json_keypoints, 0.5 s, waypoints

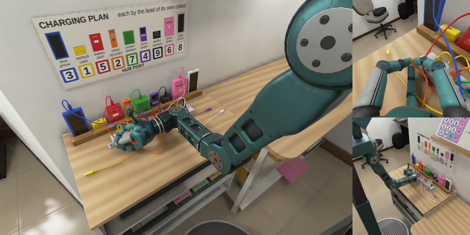R 505 208 53, 45 75 -49, 51 -66 -55, 9, tips 0 -10 149, 12 7 152, -12 7 152. Base. Camera 10 283 592, 61 -42 -67, -55 -83 1
{"arm": {"points": [451.0, 118.2, 111.4, 497.4, 217.5, 60.5, 512.0, 198.5, 44.7], "thumb": [0.0, -10.5, 149.4], "index": [11.9, 6.8, 151.6], "middle": [-11.9, 6.9, 151.6]}, "base": [0.0, 0.0, 0.000]}

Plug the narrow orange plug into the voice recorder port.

{"arm": {"points": [457.0, 118.5, 103.4, 506.0, 214.6, 49.8, 516.2, 201.2, 38.9], "thumb": [0.0, -11.1, 150.2], "index": [5.7, 3.3, 148.5], "middle": [-5.8, 3.4, 148.5]}}
